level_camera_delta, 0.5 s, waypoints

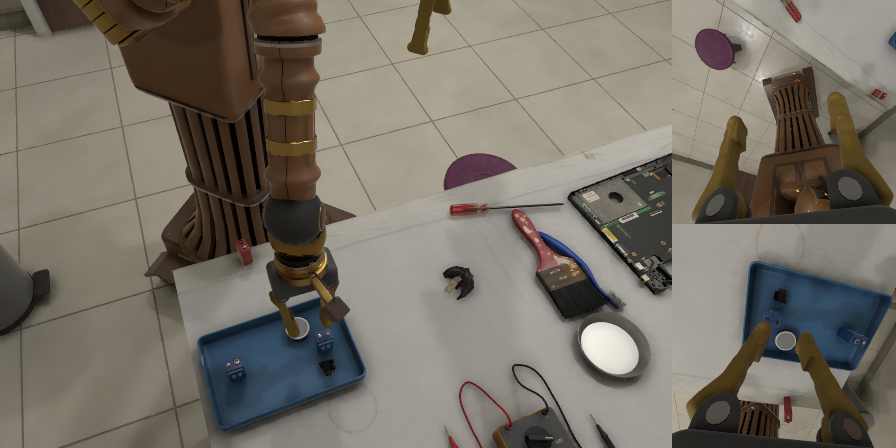R -34 701 339, 6 98 -17, -95 0 -32, 34. L 149 469 723, 0 100 0, -42 0 -91, 100. Camera 792, 1 81 59, 100 -1 0

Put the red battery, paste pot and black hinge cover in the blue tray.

R381500662519472508504 L500500500500500500500
